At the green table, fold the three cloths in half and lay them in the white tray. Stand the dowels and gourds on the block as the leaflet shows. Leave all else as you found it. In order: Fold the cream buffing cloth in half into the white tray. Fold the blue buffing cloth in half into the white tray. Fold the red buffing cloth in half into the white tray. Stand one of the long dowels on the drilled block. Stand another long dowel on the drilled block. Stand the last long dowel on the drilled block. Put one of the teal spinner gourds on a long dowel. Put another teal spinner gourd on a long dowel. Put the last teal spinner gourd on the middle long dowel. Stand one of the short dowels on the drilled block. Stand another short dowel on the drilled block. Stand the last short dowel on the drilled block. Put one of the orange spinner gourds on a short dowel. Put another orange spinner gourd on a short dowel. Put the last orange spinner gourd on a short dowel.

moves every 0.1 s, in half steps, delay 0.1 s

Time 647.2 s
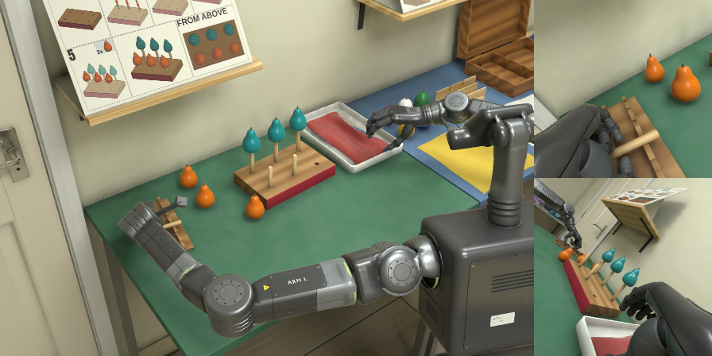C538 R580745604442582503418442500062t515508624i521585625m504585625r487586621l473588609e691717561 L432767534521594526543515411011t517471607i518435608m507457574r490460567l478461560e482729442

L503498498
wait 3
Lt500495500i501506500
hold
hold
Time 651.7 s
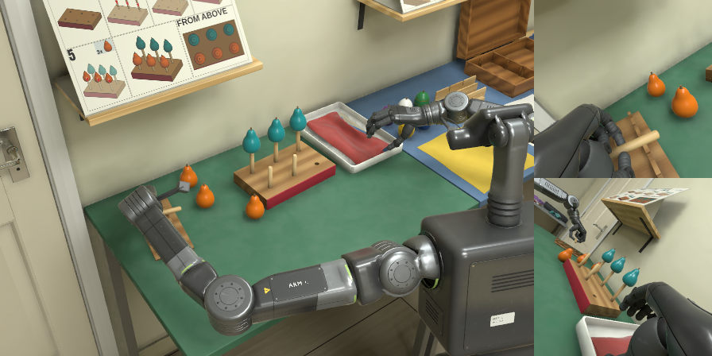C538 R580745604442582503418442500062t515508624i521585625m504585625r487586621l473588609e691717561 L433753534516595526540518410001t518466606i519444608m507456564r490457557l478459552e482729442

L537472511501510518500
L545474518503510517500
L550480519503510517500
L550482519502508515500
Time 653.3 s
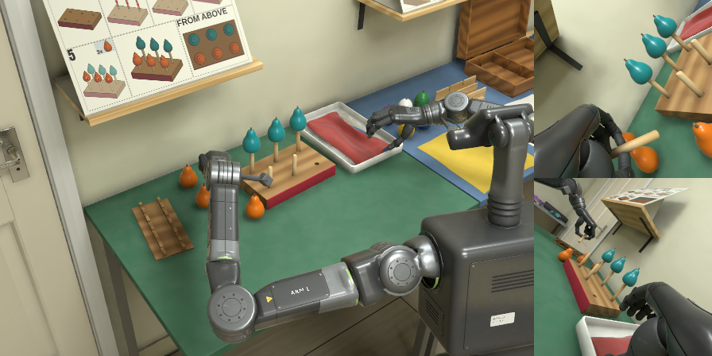C538 R580745604442582503418442500062t515508624i521585625m504585625r487586621l473588609e691717562 L469739550477591533501534406001t518466606i519444608m507456564r490457557l478459552e483732439

L554486517503510517500
L554486517504510519500
L553486516502510520500
L551486517501510518500
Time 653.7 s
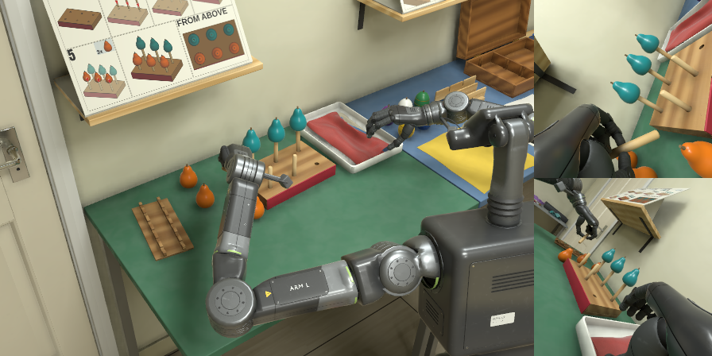C538 R580746604442582503418442500062t515508624i521585625m504585625r487586621l473588609e691717562 L480736554467587537490535407001t518466606i519444608m507456564r490457557l478459552e482729440

L552488518503510517500
L552488518503510517500
L552488518504510519500
L552490518502510520500
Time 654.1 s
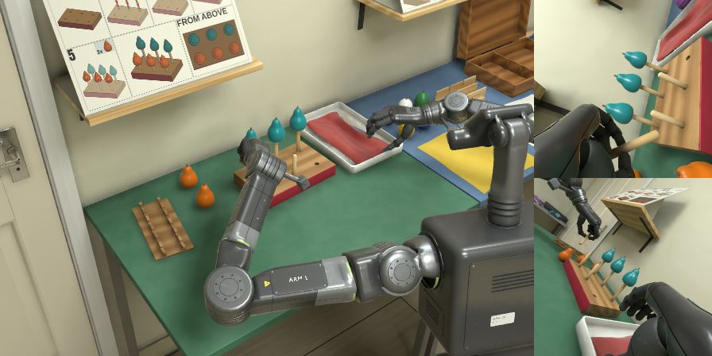C538 R580746604442582503418442500062t515508624i521585625m504585625r487586621l473588609e691717562 L489734558459582540479534409001t518466606i519444608m507456564r490457557l478459552e481725444

L552492518502510520500
L550492519503510517500
L549492520503510517500
L549494520504510519500
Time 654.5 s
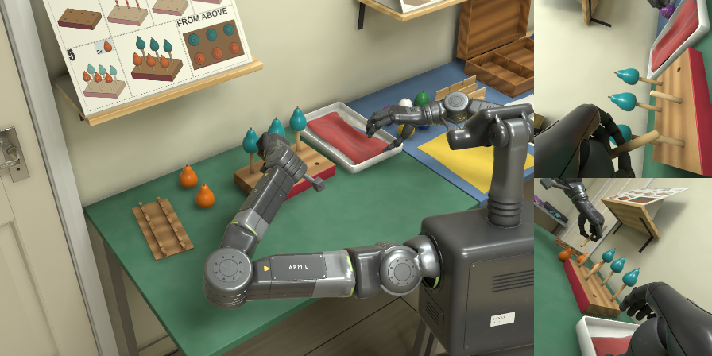C538 R580746604442582503418442500062t515508624i521585625m504585625r487586621l473588609e691717562 L499733562452575545468533411001t518466606i519444608m507456564r490457557l478459552e481718449

L548496523502510520500e499468542
L548496523502510520500
L546498524503510517500
L544498525504510519500
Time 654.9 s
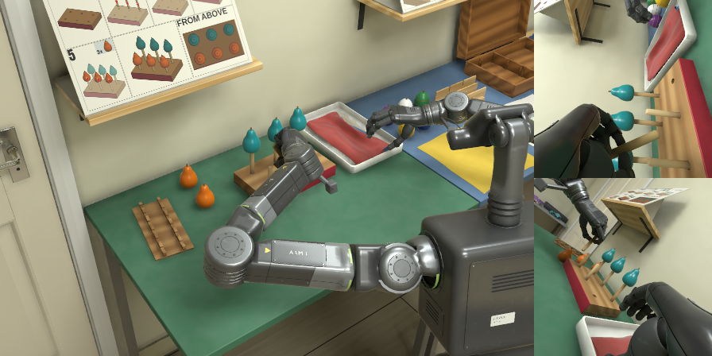C538 R580746604442582504418442500062t515508624i521585625m504585625r487586621l473588609e691717562 L508732568445567549458529414001t518466606i519444608m507456564r490457557l478459552e481712457

L545502527504510519500
L545502530504510519500
L543502531501510518500
L541502532502510520500
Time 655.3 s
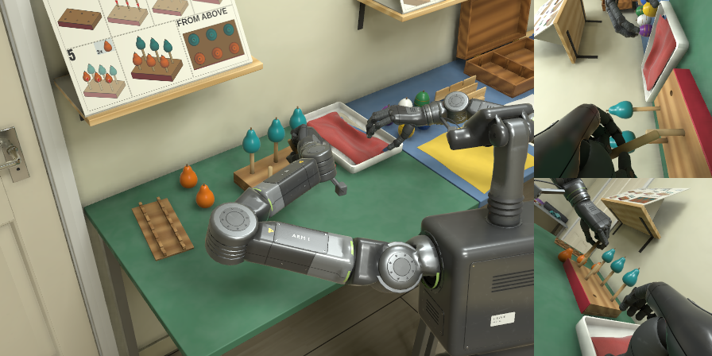C538 R580746604442582503418442500062t515508624i521585625m504585625r487586621l473588609e691717562 L517733574441559555448524418001t518466606i519444608m507456564r490457557l478459552e482705466

L540504533504510519500
L538506534504510519500
L538506534502510520500
L535506533502510520500
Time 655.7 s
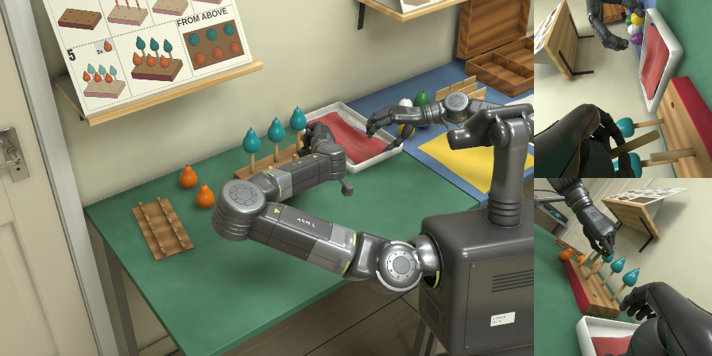C538 R580746604442582503418442500062t515508624i521585625m504585625r487586621l473588609e691717562 L525734582437550560440518422001t518466606i519444608m507456564r490457557l478459552e485699477

L532508535504510519500t500498500i501505497
L528508537504510519500
L523508540504510519500e517502546
L519508542504510519500
